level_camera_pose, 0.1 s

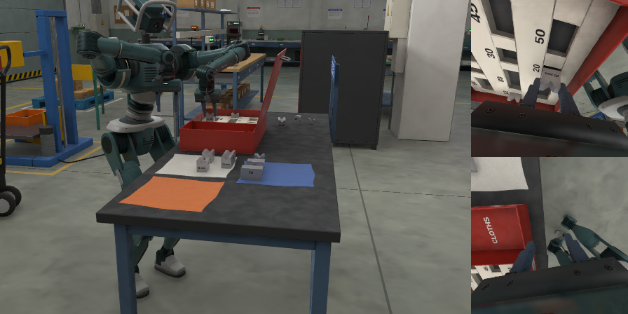R -279 341 1865, 0 100 0, -100 0 0, 59. L -114 398 2069, 8 91 40, -99 1 17, 35. Base. Camera 503, 0 28 96, 100 -1 0
R430585716500600500400500500059 L472599767508591540401501517035 B500500500

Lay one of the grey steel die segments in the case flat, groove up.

L472600767508592539401501517000
